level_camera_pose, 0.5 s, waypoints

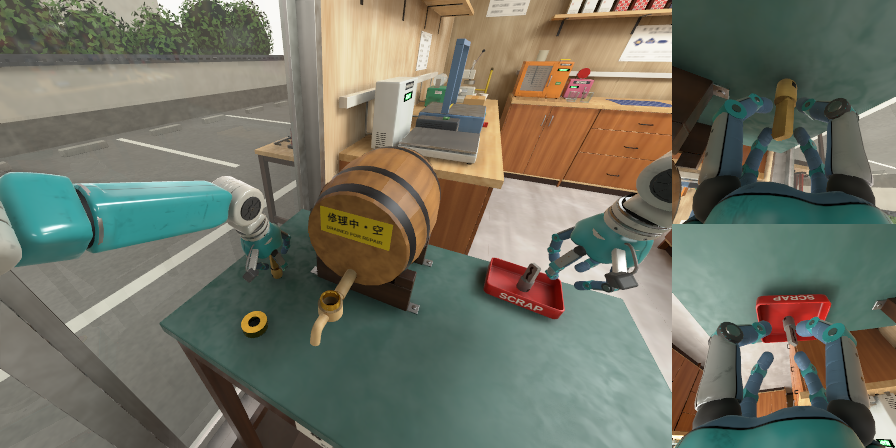R 413 316 323, 5 96 28, -23 -26 94, 40, tips 0 -27 123, 27 0 123, 0 27 123, -27 0 123. L -146 397 447, 10 92 37, -70 33 -63, 39, tips 0 26 123, 25 0 123, 0 -26 123, -25 0 123. Base. Head 2 34. Camera 450, 0 56 83, 100 0 0
R603579331505596528477474594040t500500500i500500500m500500500r500500500 L464599362510592537430533437039t500500500i500500500m500500500r500500500 B500500500 E500500

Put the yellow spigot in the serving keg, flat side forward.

R599574318508594532477470593040 L464599362510592537430533437041t500501500i501500500m500499500r499500500
